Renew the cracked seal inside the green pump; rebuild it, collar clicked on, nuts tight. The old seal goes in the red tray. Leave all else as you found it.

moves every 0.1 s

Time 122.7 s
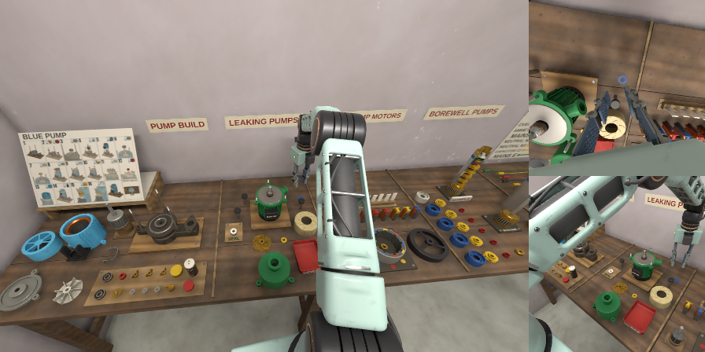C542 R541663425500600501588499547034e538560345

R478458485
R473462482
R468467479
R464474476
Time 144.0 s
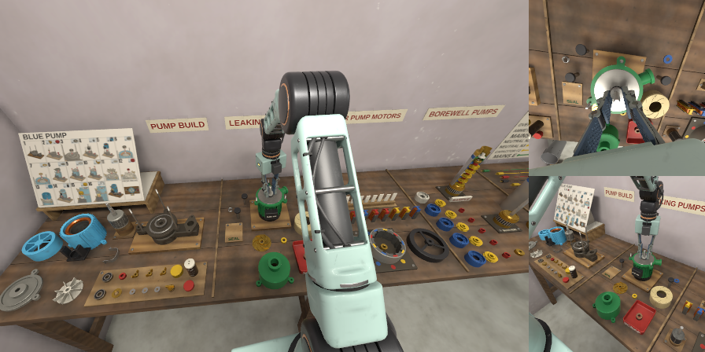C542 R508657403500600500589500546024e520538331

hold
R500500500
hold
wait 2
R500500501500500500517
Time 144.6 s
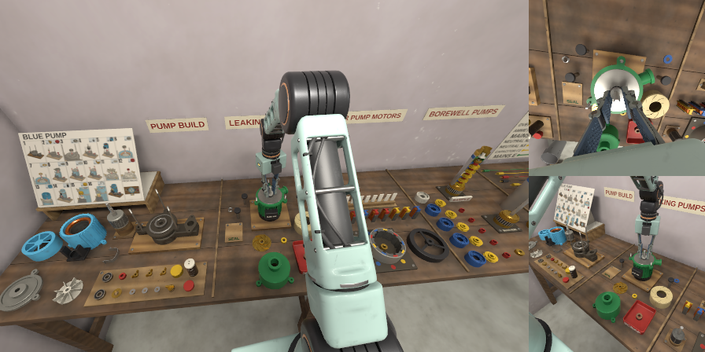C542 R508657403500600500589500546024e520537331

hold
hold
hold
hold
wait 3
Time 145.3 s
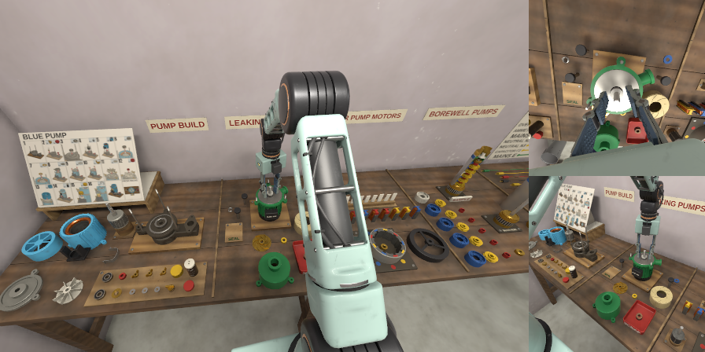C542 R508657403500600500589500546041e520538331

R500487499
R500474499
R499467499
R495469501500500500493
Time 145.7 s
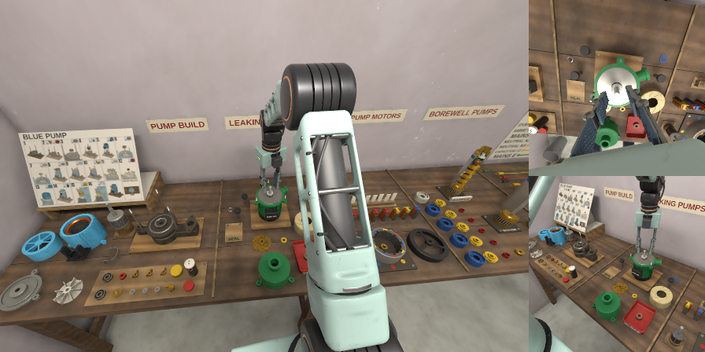C542 R508648403500600501589500546041e520533328

R485477503
R474489504
R462504505
R456515506
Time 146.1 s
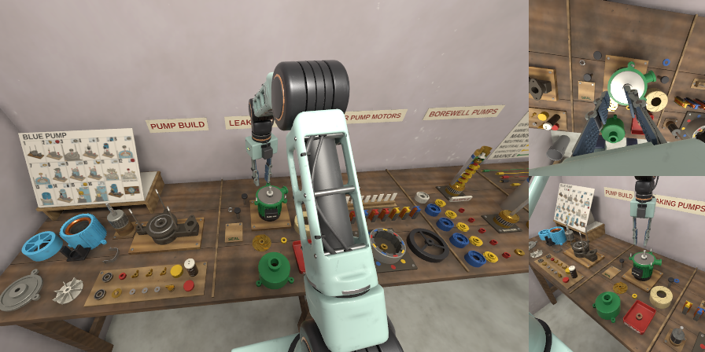C542 R498643404500600500589500546034e516534327

R454523507
R457528507500500500500
R461532506
R463536505
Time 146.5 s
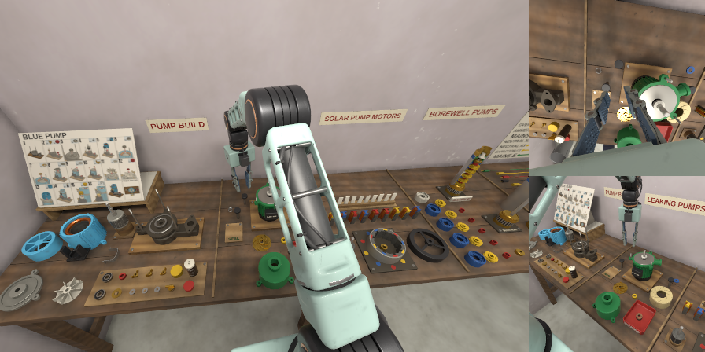C542 R481653407500600500589500546034e505545333

R467540505
R472542505
R478545504
R483545502
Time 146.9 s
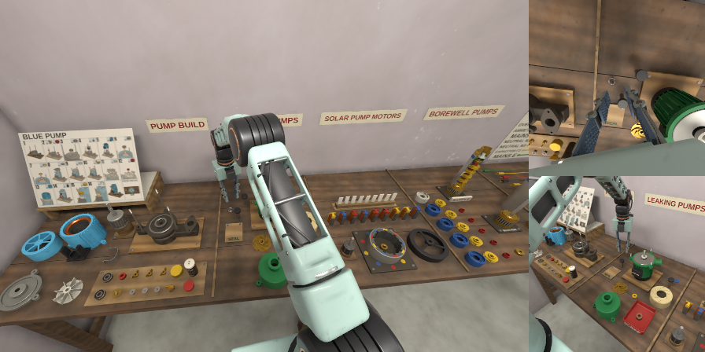C542 R466673409500600499589500546034e497561339

R491539501
R496530501
R499515501
R500505500
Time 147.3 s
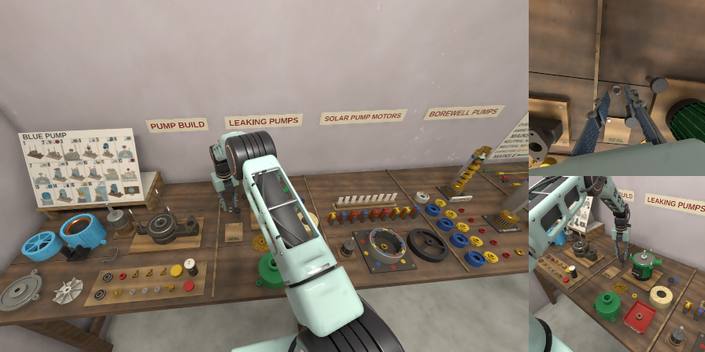C542 R463686409500600499589500546034e495570342

hold
hold
R500506500
R500512501
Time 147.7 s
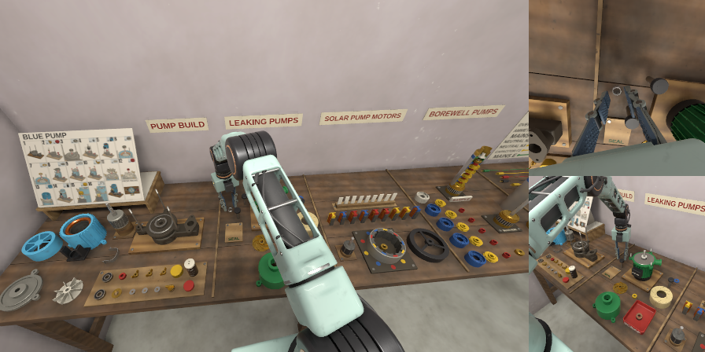C542 R463686410500600500589500546034e495571342

R500513501
R500510500
hold
hold
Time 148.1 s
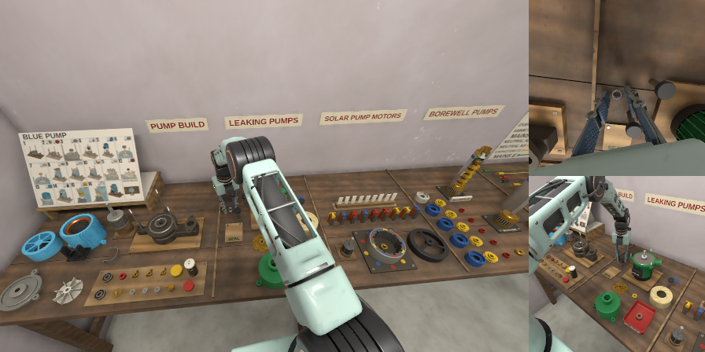C542 R463691410500600500589500546034e494574343

R500500500
R500501500500500500479
hold
R500500500
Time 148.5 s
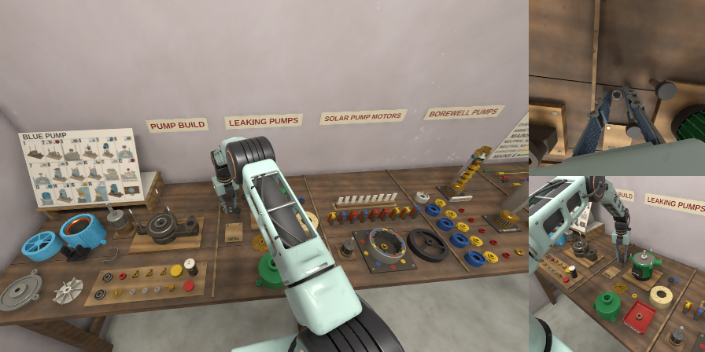C542 R463692410500600500589500546023e494574343

hold
hold
hold
R500500500500500500492
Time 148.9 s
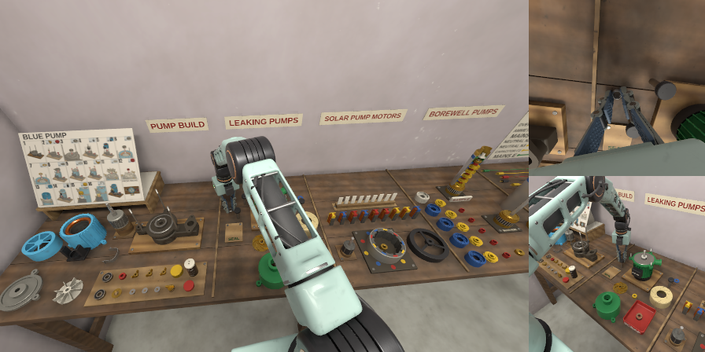C542 R463692410500600500589500546018e494574343

hold
hold
hold
R500486500
R501471500
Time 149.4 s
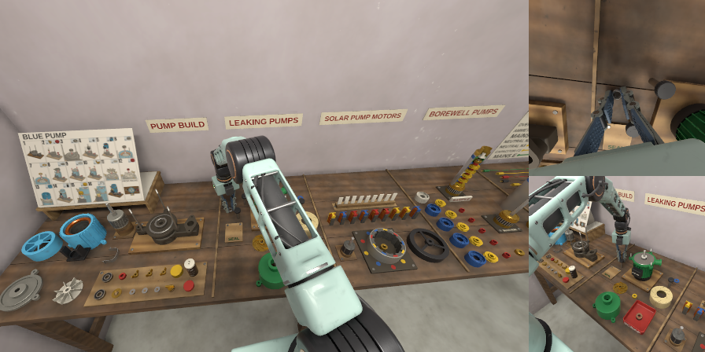C542 R463691410500600500589500546018e494572342

R504458499
R509454498
R515453498
R522455497
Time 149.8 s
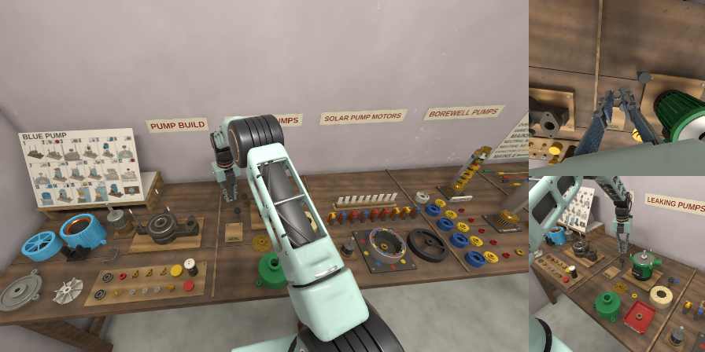C542 R467670409500600501589500546018e498557338

R528457496
R533461495
R537465495
R539469494
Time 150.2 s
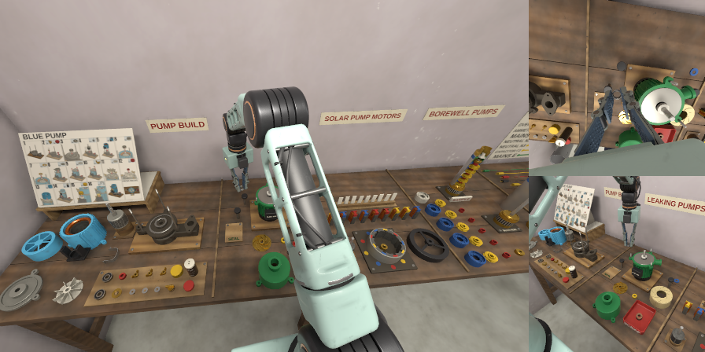C542 R481653407500600501589500546018e507543333

R542472494
R544477493
R543485494
R539493495
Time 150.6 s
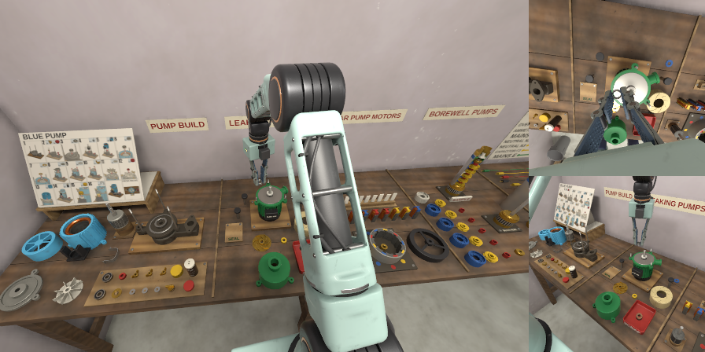C542 R500643404499600501589500546018e517533327

R527503496
R515509498
R506508499
hold
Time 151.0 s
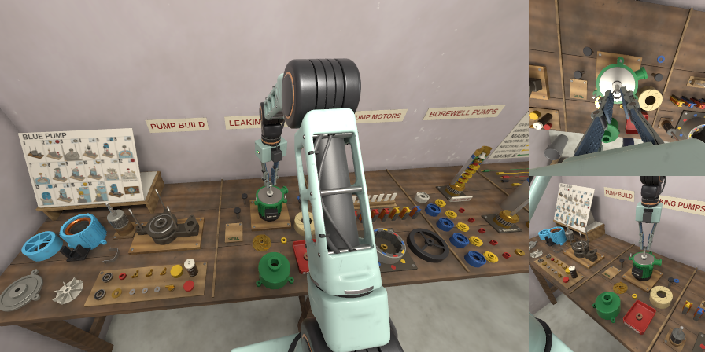C542 R508645403500600500589500546018e521532327

hold
hold
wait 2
R500501500
R500504501
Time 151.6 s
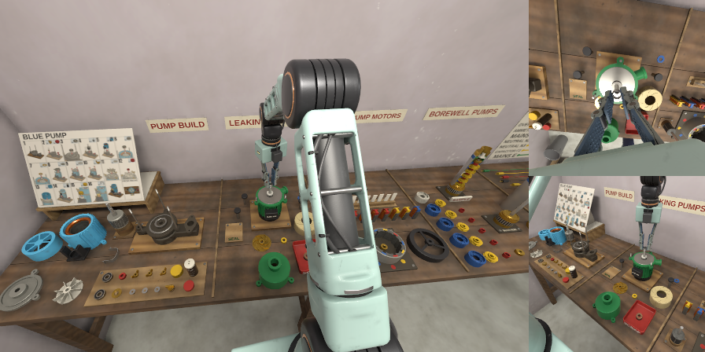C542 R508645403500600500589500546018e521532327

R500505500
R500505500
R500505500
R500505500
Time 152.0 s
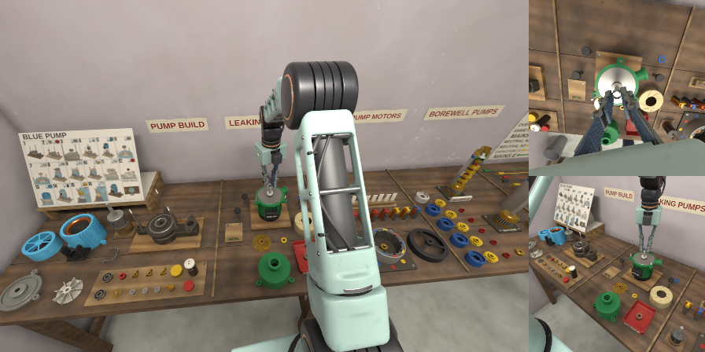C542 R508647403500600500589500546018e521533328

R500505500
R500505500
R500505500
R500506500
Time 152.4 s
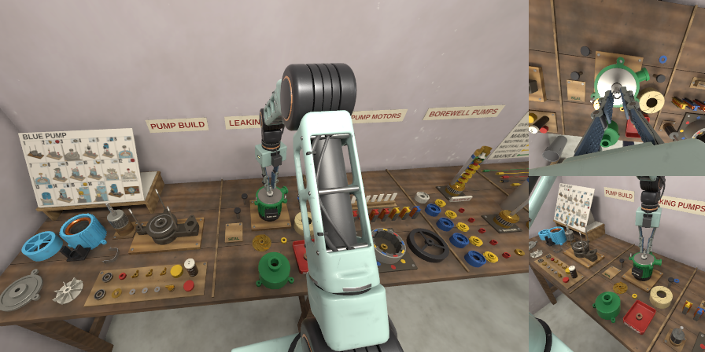C542 R508650403500600500589500546018e521534328

R500506500
R500505500
R500505500
R500505500
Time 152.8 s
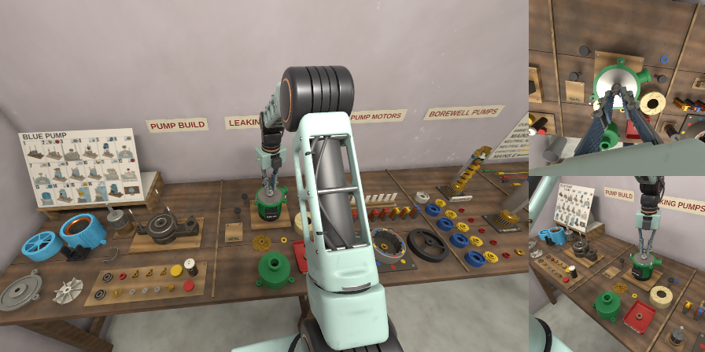C542 R508652403500600500589500546018e520535329

R500505500
R500505500
R500505500
R500505500
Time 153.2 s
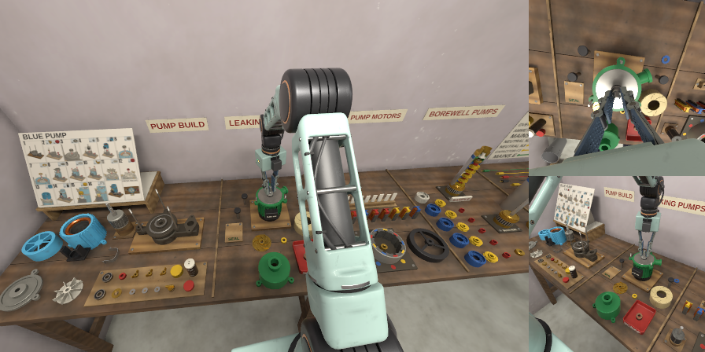C542 R508654403500600500589500546018e520536330

R500504500
hold
hold
hold
R500500500500500500516
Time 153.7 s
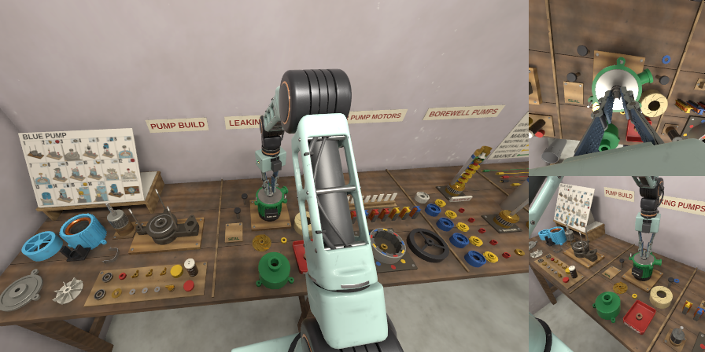C542 R508655403500600500589500546018e520537330

hold
hold
hold
hold
hold
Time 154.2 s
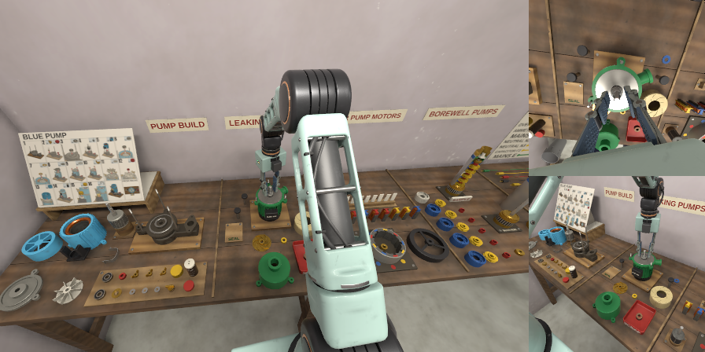C542 R508655403500600500589500546034e520537330

R500486500
R500473500
R501472501
R505479503500500500507
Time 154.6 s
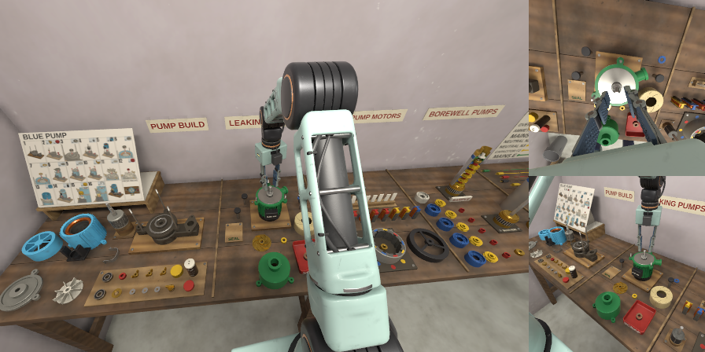C542 R508646403500600500589500546034e521533328

R515486511
R526492518
R536502524
R540509527
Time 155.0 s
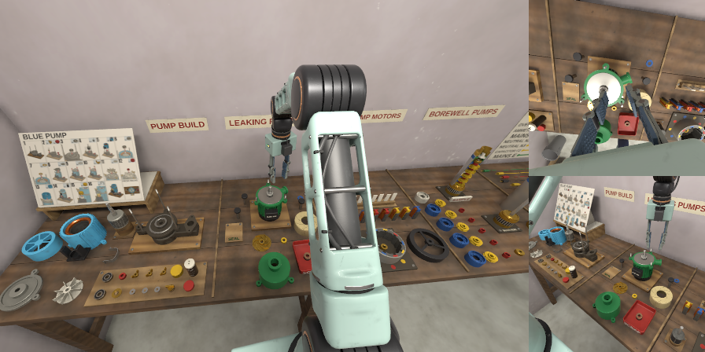C542 R517642409500600500589500546041e526536331

R540516527
R539522526
R536531524
R530536521
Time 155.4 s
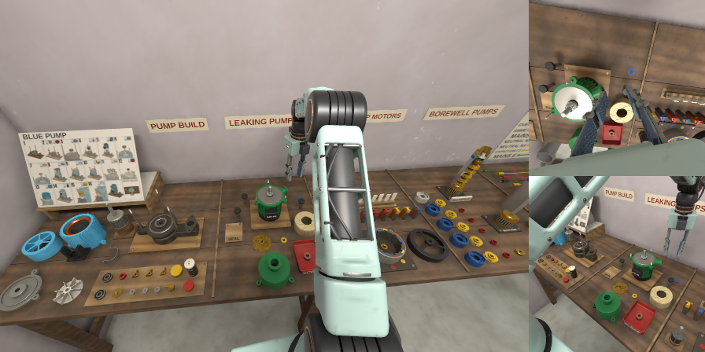C542 R536652421500600500589500546041e533550340

R524542517
R519546513
R514549509
R509548507
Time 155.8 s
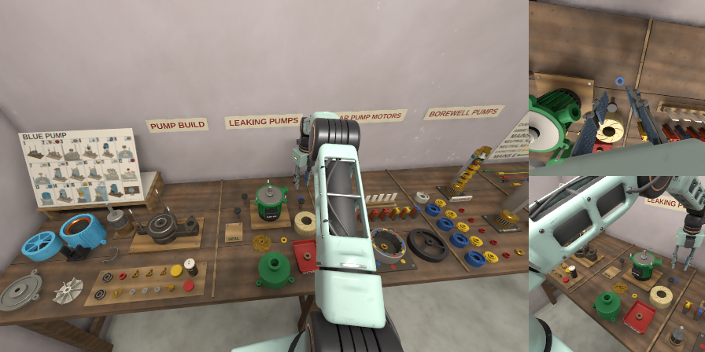C542 R545672427500600500589500546041e538567347

R504541504
R502531502
R501516500
hold
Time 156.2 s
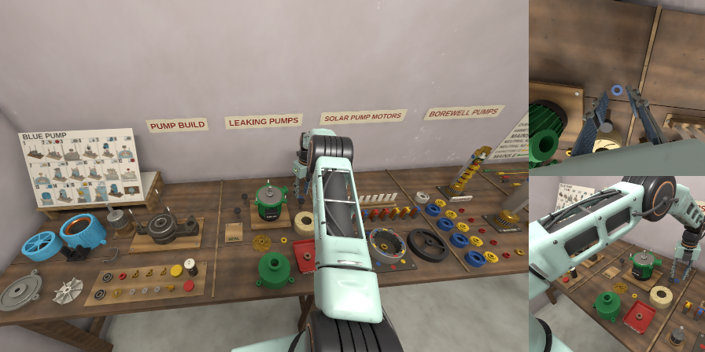C542 R547686428500600500589500546041e539577350

hold
R499500500
hold
R500504500
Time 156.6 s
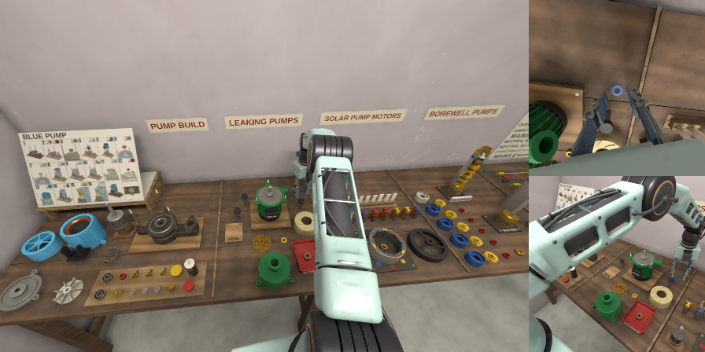C542 R547686428500600500589500546041e539576350

R500510500
R500514501
R500513501
R500509500
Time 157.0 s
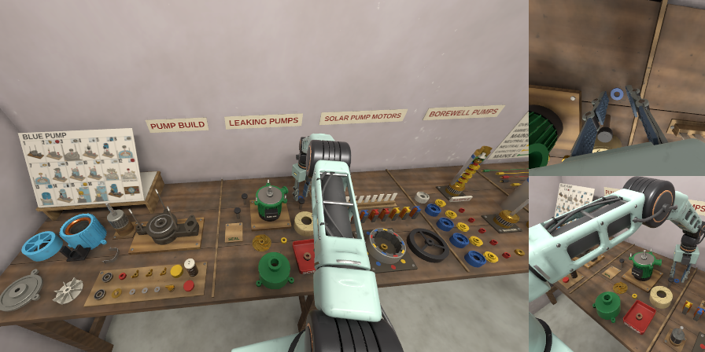C542 R547691429500600500589500546041e539580351

hold
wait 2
R500501500500500500473
hold
hold
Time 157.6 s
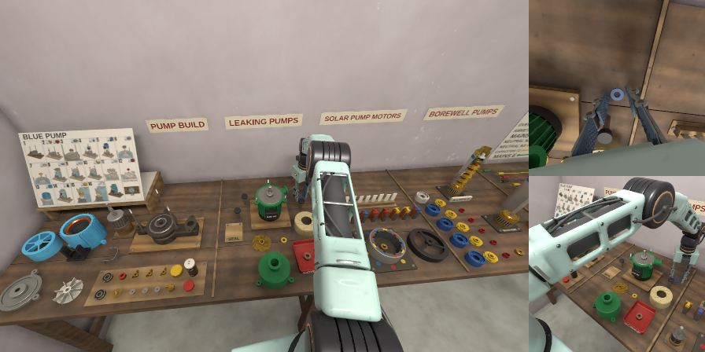C542 R546692429500600500589500546038e539581351

hold
hold
hold
hold
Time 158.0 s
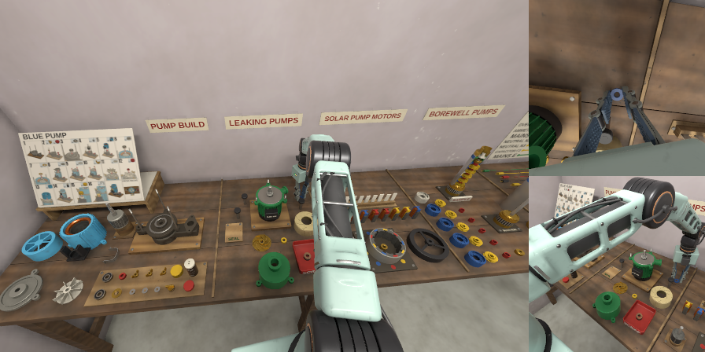C542 R546692428500600500589500546025e539581351

hold
hold
hold
R500486500
R499470500
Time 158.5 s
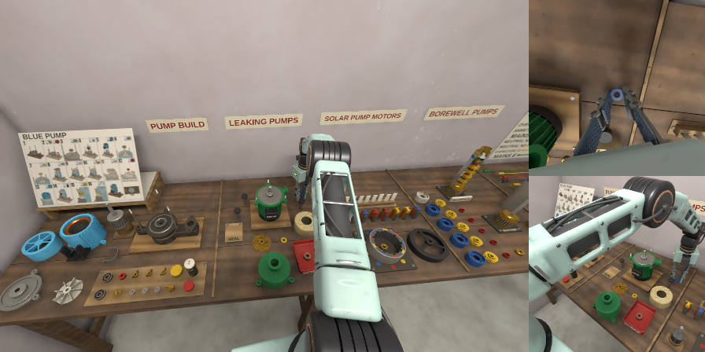C542 R547690428500600500589500546025e539579350

R496457498
R493452495
R489450493
R484451490
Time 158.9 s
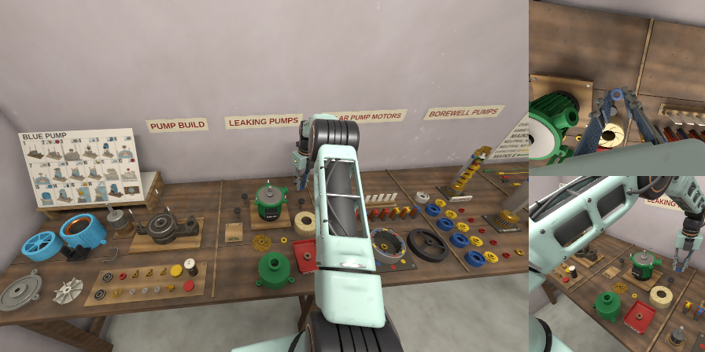C542 R544670427500600501589499546025e537563346

R479454486
R475458483
R470462480
R467467478
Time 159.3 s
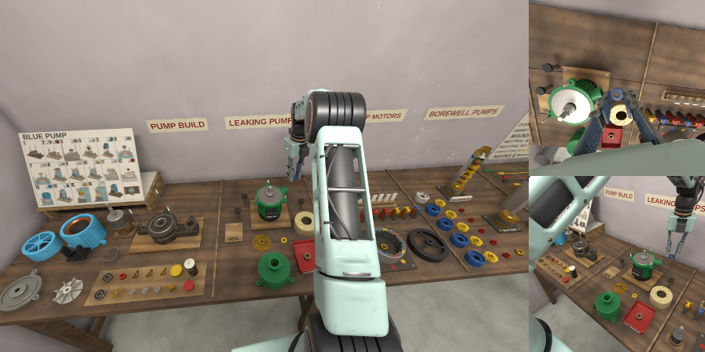C542 R533651420500600501589499546025e532546338

R463473475
R461480474
R461489474
R464498476
